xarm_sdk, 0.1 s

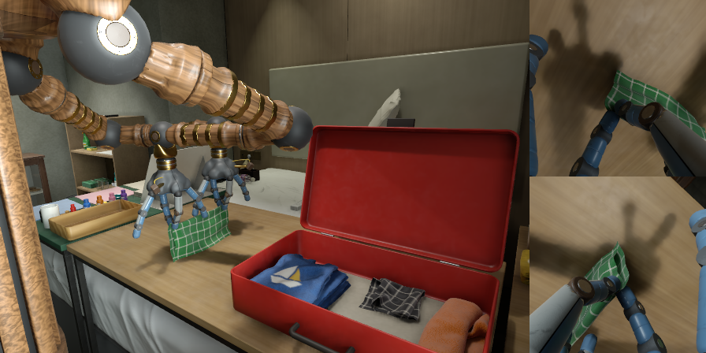R 406 119 120, 0 0 -100, 16 99 0, 0, tips 0 -8 180, 118 0 176, 0 10 179, -115 0 177. L 629 124 120, 0 0 -100, -16 -99 0, 0, tips 0 8 180, 116 0 177, -1 -11 180, -115 0 177. Base. Camera -184 -768 502, 75 63 -23, 64 -77 -4
right.set_servo_cartesian([405.9, 119.0, 120.0, -180.0, 0.1, 171.0])
right.set_gripper_position(0)
right.move_thumb(0.0, -8.3, 179.5)
right.move_index(118.3, -0.1, 176.5)
right.move_middle(0.5, 10.3, 179.4)
right.move_ring(-115.2, 0.0, 176.8)
left.set_servo_cartesian([628.8, 123.9, 119.5, -179.9, 0.1, -9.0])
left.set_gripper_position(0)
left.move_thumb(0.0, 7.8, 180.4)
left.move_index(116.0, -0.1, 176.6)
left.move_middle(-1.0, -11.3, 180.3)
left.move_ring(-115.4, 0.0, 177.4)
base.move(0.0, 0.0, 0.0)

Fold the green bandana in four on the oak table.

right.set_servo_cartesian([405.4, 124.0, 118.7, -180.0, 0.0, 171.0])
right.move_thumb(0.0, 7.7, 169.9)
right.move_index(118.4, -0.1, 176.4)
right.move_middle(0.2, -12.7, 164.8)
left.set_servo_cartesian([628.5, 129.4, 118.1, -179.8, 0.1, -9.0])
left.set_gripper_position(1)
left.move_thumb(0.0, -10.7, 169.2)
left.move_index(115.8, -0.1, 176.7)
left.move_middle(0.4, 13.6, 164.8)
left.move_ring(-115.3, 0.0, 177.5)
